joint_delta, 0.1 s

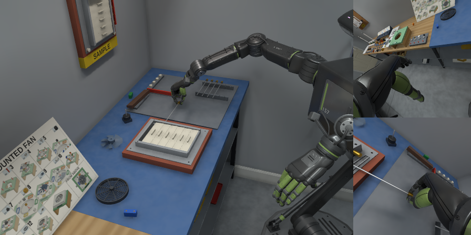R joints 101 78 -122 74 72 -43 52, 486 -627 853, 1 6 -100, 73 -68 -3, 0, tips 15 35 124, 16 57 125, 7 43 65, -9 41 58, -20 38 54. L joints 95 66 -71 124 74 -89 57, 441 250 1060, 0 0 -100, -100 0 0, 96, tips 15 12 123, 21 -106 124, 4 -106 125, -13 -107 122, -28 -104 102. Torso joints 380. Base. Camera 932 758 1744, -25 -79 -56, -95 32 -3

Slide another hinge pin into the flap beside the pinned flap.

R497493501497500501505500t501511497i502489496m500500500r500500499l500501500 B500500500
